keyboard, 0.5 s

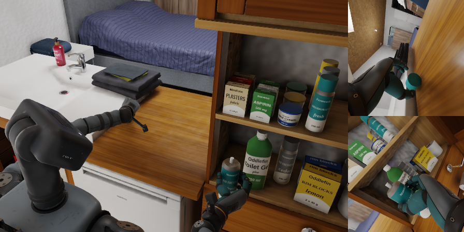R 179 649 680, -2 0 100, 100 -1 2, 49, tips 15 16 124, 21 79 125, 4 80 125, -12 80 122, -27 77 109. L -212 741 1190, -38 73 56, -47 37 -80, 62, tips 15 -8 125, 24 -85 126, 6 -85 125, -10 -40 66, -21 -39 60. Camera 777, 0 53 85, 100 0 0

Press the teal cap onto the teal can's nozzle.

R> x15 L> a12 f26 w21 x1
